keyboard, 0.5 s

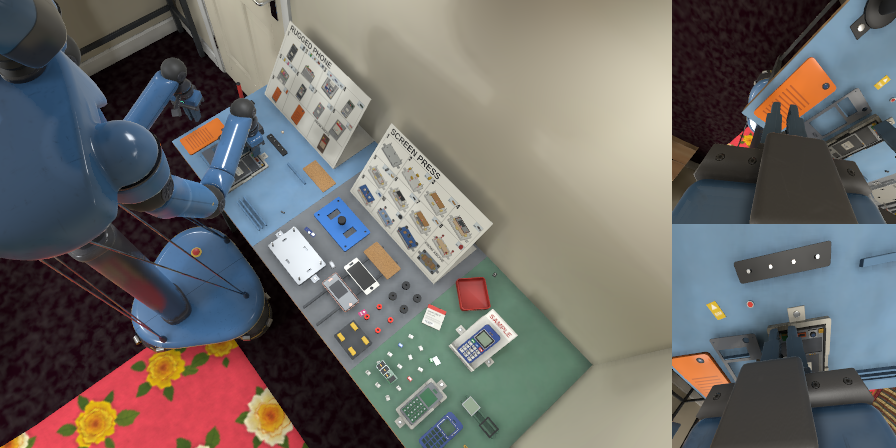R -284 1374 882, 0 100 0, 62 0 -78, 13. L -491 1317 986, 0 100 0, 96 0 -30, 12. Base. Camera 1407, 0 92 40, 100 0 0

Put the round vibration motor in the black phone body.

R> r9 L> d2 e2
